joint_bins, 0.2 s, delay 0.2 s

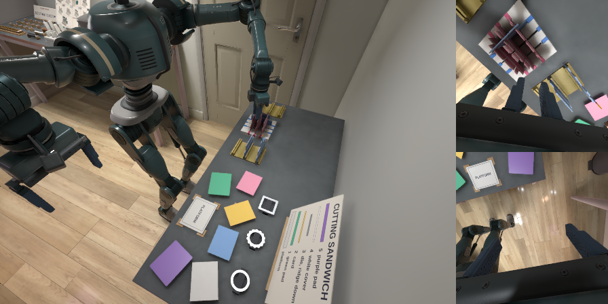R joints 44 113 -35 110 110 -95 6, 281 -506 1131, 0 0 -100, 0 -100 0, 110. L joints 98 29 -114 93 -84 70 -82, 481 127 933, 0 0 -100, 60 -80 0, 26. Torso joints 438. Base. Camera 683 -596 1513, -28 60 -75, 90 43 0

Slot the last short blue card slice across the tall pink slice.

128 128 128 128 128 128 128 255 124 117 129 119 129 126 160 60 128 128 128 128
